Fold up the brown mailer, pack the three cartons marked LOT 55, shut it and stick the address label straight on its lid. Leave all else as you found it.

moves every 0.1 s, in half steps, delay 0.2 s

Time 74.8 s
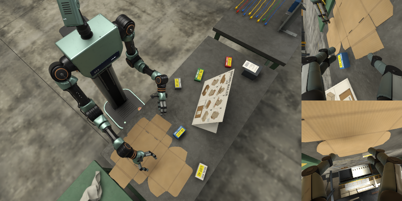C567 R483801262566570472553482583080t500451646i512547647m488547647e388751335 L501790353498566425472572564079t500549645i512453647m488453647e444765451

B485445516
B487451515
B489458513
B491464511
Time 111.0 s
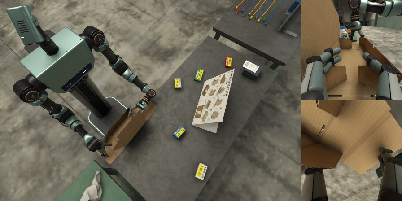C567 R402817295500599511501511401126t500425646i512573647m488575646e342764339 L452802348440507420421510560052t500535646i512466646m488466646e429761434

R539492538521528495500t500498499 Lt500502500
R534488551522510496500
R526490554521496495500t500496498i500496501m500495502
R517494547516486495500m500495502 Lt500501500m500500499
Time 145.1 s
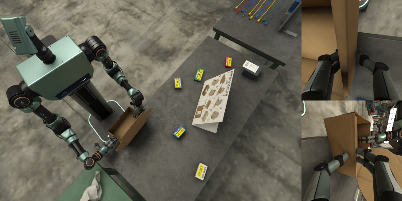C567 R421805304556541572525409533018t500483645i512517646m488518646e338761320 L463815354496597475562522576008t500517645i512492644m488492645e415764430

R497482501i500486496 L494420517463500515500t500513500i500485502m500484501
R496474498496500503500 L489436517462490535500t500511501i500486502m500486501
R494470495500502504500i500493497m500500499 L486450515465478552500t500505501m500491501
R492466498522512523500i500504501m500504501 L486466511471464570500t500501501i500495501m500495501
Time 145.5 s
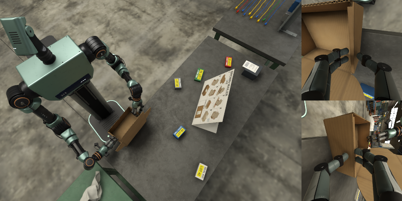C567 R421803304555543572526409534013t500483645i512512645m488514646e338761321 L462801356495590457562537570024t500523644i512483645m488482645e423758448

R490468502548524547500t500499501i500510503m500505501 L488484505478454587500
R495472506563532561500i500511503 L495498497487448601500
R502480514566534565500t500499501m500502501 L497506489497452606500
R512490524567536566500t500499500i500504501 L495508484507458609500
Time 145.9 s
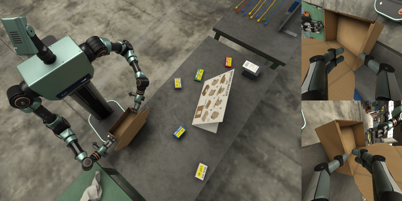C567 R420796304554539574550414510015t500482645i512512645m488516646e337761320 L458793358466566433507573568039t500529646i512473647m488473647e441742466

R519500530567536566500 L492512480513466606500
R521510529567536566500 L495516479518472597500
R521518524565534562500 L495518479521480582500
R518524518545524543500 L496520487518488557500
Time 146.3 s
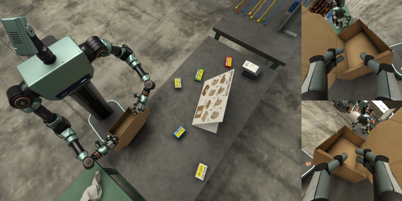C567 R423794308557530577577448463019t500481645i512517646m488518647e338762322 L458795355449538423442551564039t500529646i512473647m488473647e438749457

R512524511518510518500 L496522491513496527500
R506522505 L497522496506498510500
R499522502 L497520501
R497520501 L497518501
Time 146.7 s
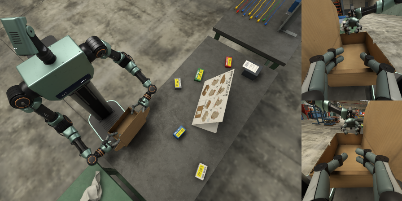C567 R427799312561524575579490439019t500481645i512517646m488518647e340762324 L457800351443524421421511561039t500529646i512473647m488473647e435756446

R496522500 L496522503
R496522498 L499522502
R496520498
hold
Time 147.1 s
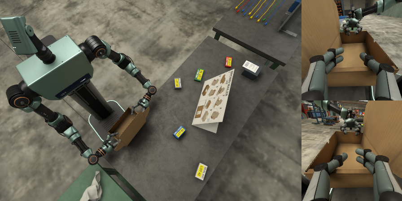C567 R427801313562524575578487439020t500481645i512517646m488519647e341761323 L456801351443523421421512560039t500528645i512473647m488471647e435756444

L501518503502500501500t500502500m500502499
Rm500499499
R503514495 L508514497
R509508487t500499501 L516508490m500502500
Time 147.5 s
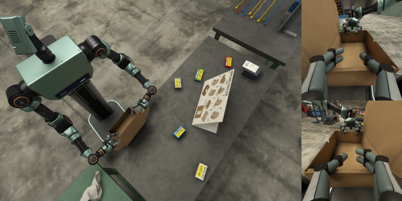C567 R427801313562525575579487439020t500481645i512517646m488518647e341761323 L456801351443524421421511561039t500528645i512473647m488471646e435756445

R520506479505502503500 L528506481499502502500t500502500
R529506470504504502500 L538508470
R532508467t500501500m500502501 L540508466501504503500t500499500
R532508467504502502500m500503501 L539508468502504501500m500498501
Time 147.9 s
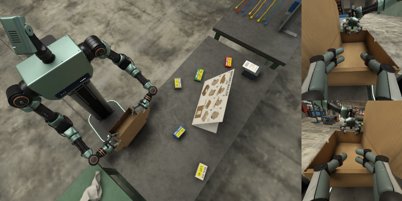C567 R430801311562525574578488439020t500480646i512517646m488515645e344760320 L460801348442524422422511561040t500531645i512473647m488475646e438757440

R529508470504502502500 L535508471t500498500m500497501
R523508476502504501500t500501499m500504501 L531508475500502500500t500498500m500497501
R517508480m500505501 L525508481t500498500
R512508486 L518508487t500498500m500497500
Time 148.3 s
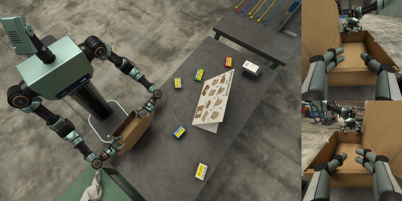C567 R436801305563524574577488437019t500480646i512517646m488515646e349756315 L466801343441524423423511562040t500531645i512473647m488474646e443757432

R507508490m500505502 L510508494502502501500m500497500
Rm500505502 L505508498t500498500
hold
hold
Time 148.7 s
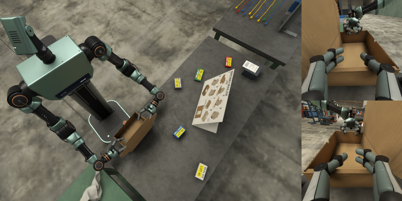C567 R439801302564524573576488436019t500482645i512517646m488517647e352754312 L470801340440524424424511564040t500529646i512473647m488472647e446757427

R497496496t500492500i500507500m500511500 L502496501
R496482498t500482500i500516500m500521499 L502484501
R491464500t500474499i500523500m500531497 L498464508
R478450504501500503500t500477500i500524500m500526498 L491450518498500499500t500501500m500501500
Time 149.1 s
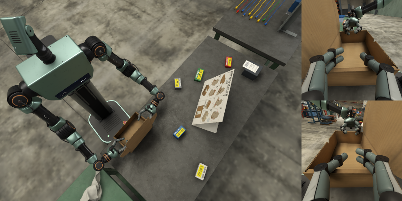C567 R439801302564525573576489436028t500477645i512521646m488523647e351755313 L470801339440525424423510563039t500528646i512473647m488471647e446757428

R457452501495504511500t500486500m500512499 L487458525497498492500
R444460491486510520500m500502501 L488472523497496489500
R439462466479516532500m500498501 L493484514
R440458442475518541500 L498494504499498497500
